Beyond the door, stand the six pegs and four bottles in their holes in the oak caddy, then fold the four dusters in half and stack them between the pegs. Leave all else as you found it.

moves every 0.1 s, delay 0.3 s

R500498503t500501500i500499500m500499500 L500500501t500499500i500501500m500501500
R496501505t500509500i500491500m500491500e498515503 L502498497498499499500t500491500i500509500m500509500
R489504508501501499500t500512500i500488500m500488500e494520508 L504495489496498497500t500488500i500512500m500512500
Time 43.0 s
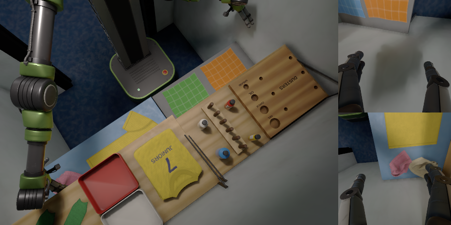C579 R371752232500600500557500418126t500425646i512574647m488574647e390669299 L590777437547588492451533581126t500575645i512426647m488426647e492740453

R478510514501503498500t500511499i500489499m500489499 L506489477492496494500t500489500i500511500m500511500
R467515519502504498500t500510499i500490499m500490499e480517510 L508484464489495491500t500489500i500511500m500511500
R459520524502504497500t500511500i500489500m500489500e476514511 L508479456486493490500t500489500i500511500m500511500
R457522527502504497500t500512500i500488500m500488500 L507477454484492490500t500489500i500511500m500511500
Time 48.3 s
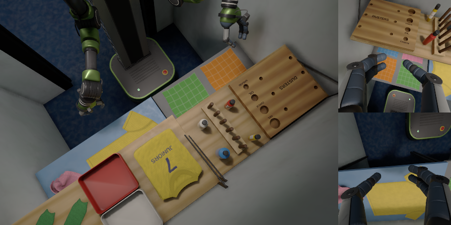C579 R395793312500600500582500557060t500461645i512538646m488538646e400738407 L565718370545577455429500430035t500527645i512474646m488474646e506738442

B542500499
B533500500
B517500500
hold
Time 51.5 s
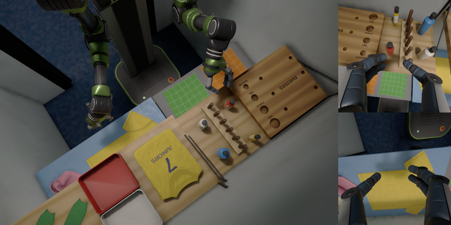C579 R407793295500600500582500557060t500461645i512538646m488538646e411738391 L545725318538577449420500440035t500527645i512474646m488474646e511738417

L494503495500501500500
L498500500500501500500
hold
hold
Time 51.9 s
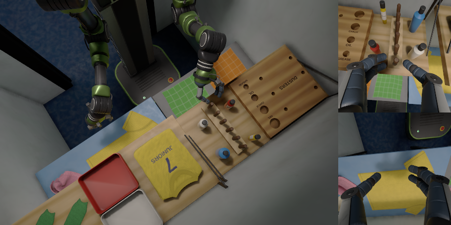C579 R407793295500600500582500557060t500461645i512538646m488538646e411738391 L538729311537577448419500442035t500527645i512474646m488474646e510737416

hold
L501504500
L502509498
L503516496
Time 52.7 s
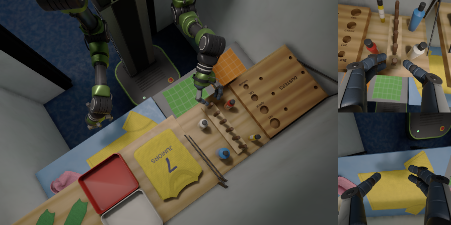C579 R407793295500600500582500557060t500461645i512538646m488538646e411738391 L538734309537577448418500443035t500527645i512474646m488474646e510738417

L501517499
L500510500
hold
hold
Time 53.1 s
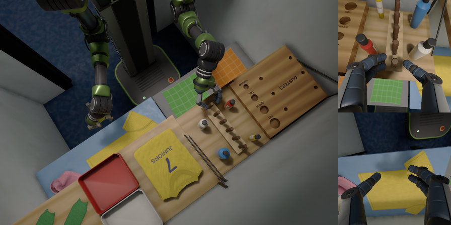C579 R407793295500600500582500557060t500461645i512538646m488538646e411738391 L539741308537577447418500443035t500527645i512474646m488474646e509738420

hold
hold
Lt500495500i500504500m500504500
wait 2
Lt500495500i500504500m500504500
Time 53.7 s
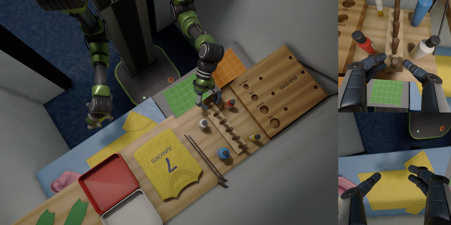C579 R407793295500600500582500557060t500461645i512538646m488538646e411738391 L539743308537576447418500443035t500527645i512475646m488475646e509738421

hold
Lt500496500i500504500m500504500
Lt500495500i500504500m500504500
Li500504500m500504500
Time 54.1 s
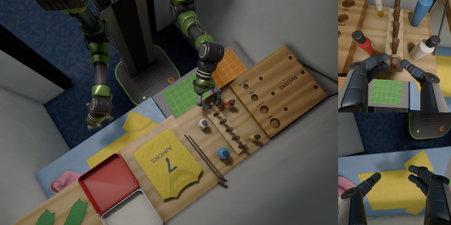C579 R407793295500600500582500557060t500461645i512538646m488538646e411738391 L539743308537576447418500443024t500520645i512479646m488479646e509738421

Lt500495500i500504500m500504500
Lt500495500i500504500m500504500
Lt500495500i500504500m500504500
Lt500499500i500499500m500499500
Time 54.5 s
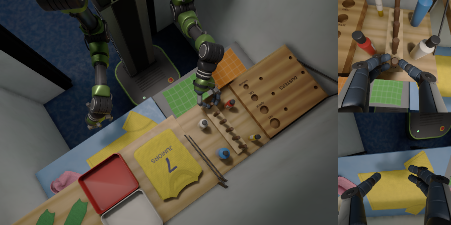C579 R407793295500600500582500557060t500461645i512538646m488538646e411738391 L539743308537576447418500443014t500515645i512484646m488484646e509738421

Lt500495497i500504498m500503498
Lt500489495i500508497m500508497
Lt500486493i500511496m500512496
Lt500488494
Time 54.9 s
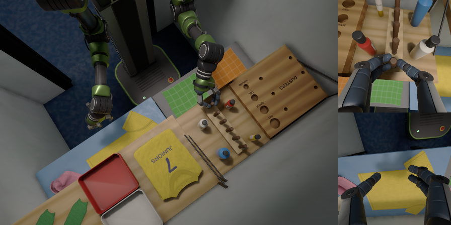C579 R407793295500600500582500557060t500461645i512538646m488538646e411738391 L539743308537576447418500443011t500513646i512485647m488485646e509738421

Lt500488494i500510496
Lt500488495
hold
hold
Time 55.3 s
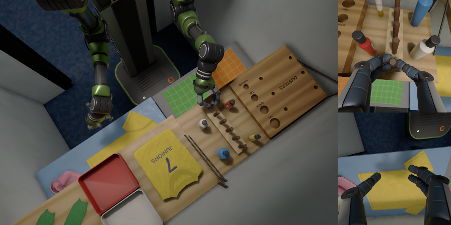C579 R407793295500600500582500557060t500461645i512538646m488538646e411738391 L539743308537577447418500443007t500511644i512487646m488486646e509738421

L500492501
L501483502
L503470503
L505461504
L507456504
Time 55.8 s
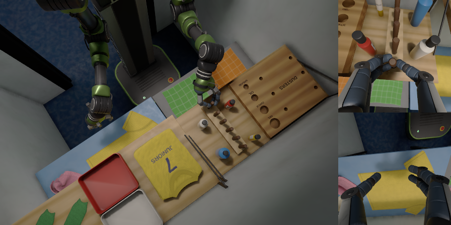C579 R407793295500600500582500557060t500461645i512538646m488538646e411738390 L539742308537577447418500443007t500511644i512487646m488486646e509738420

L509455504m500512495
L513456504
L517460504
L526470504501499499500
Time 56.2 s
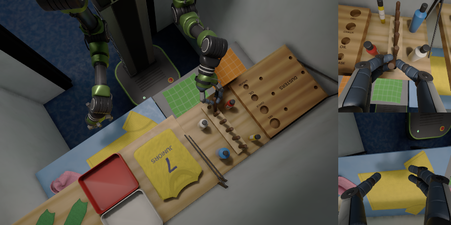C579 R407793295500600500582500557060t500461645i512538646m488538646e411738390 L541729308537576447418500443005t500509644i512488645m488486646e512737413

L533481504502497499500
L541490503502496498500
L545494503502496498500
L546496502503496498500
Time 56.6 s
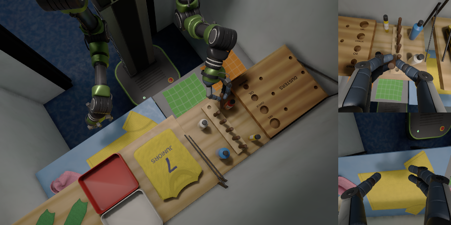C579 R407793295500600500582500557060t500461645i512538646m488538646e411738391 L547717309537576447418500442004t500509644i512488645m488487646e517734406

L546496502503496498500
L546497502
L547499501502497498500
L547501500
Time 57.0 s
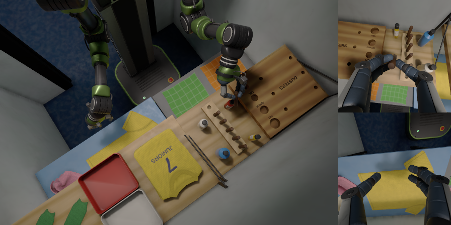C579 R407793295500600500582500557060t500461645i512538646m488538646e411738391 L562716310541577451421503439004t500509644i512488645m488487646e523731402

L546503497501498499500
L546505496
L546505495
L546506495
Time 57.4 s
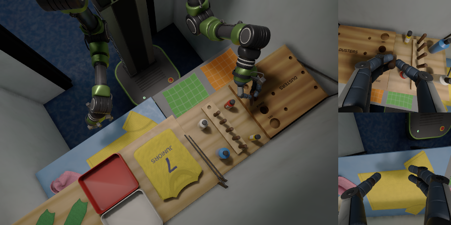C579 R407793295500600500582500557060t500461645i512538646m488538646e411738391 L578716310543578454423506437004t500509644i512488645m488487646e530728399

L545506494
L545507494
L545507494
L546506495
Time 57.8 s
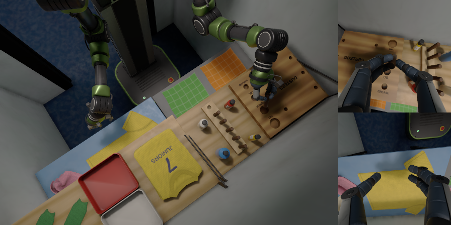C579 R407793295500600500582500557060t500461645i512538646m488538646e411738391 L593718308544578455423506436004t500509644i512488645m488487646e538724397

L545507495t500491496i500508497m500513495
L542511495
L539516496
L534524497
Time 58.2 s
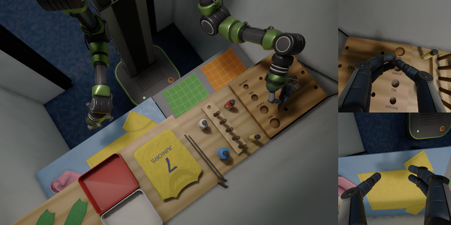C579 R407793295500600500582500557060t500461645i512538647m488538646e411738391 L608720306544578455423506436004t500509644i512488645m488487646e546719394

L529529498
L522529499
L516524500
L509515501
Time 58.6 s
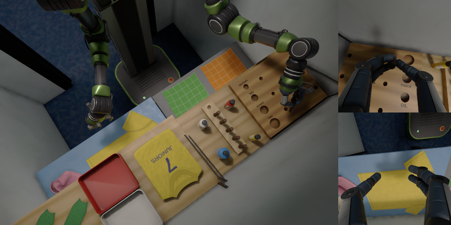C579 R407793295500600500582500557060t500461645i512538646m488538646e411738391 L621726304544578455423506436004t500509644i512489645m488487646e551715394

hold
hold
hold
hold
